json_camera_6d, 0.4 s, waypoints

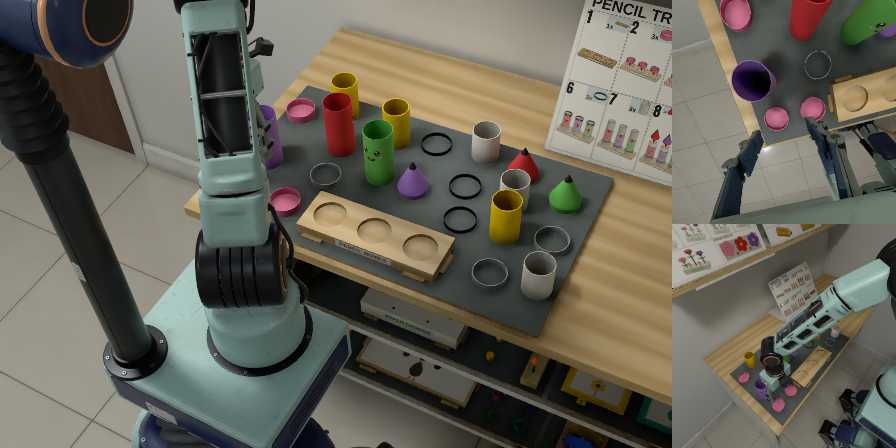R -164 -143 1565, 9 67 74, 86 32 -39, 75. Base. Camera 1189, -8 -66 -74
{"arm": {"position": [-0.164, -0.143, 1.565], "rotation": [0.495, -0.671, 0.552, 0.865, 0.317, -0.390], "gripper": 0.075}, "base": [0.000, 0.000, 0.000]}

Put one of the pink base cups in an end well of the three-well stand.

{"arm": {"position": [-0.177, -0.108, 1.617], "rotation": [0.494, -0.675, 0.548, 0.865, 0.322, -0.383], "gripper": 0.075}, "base": [0.000, 0.000, 0.000]}
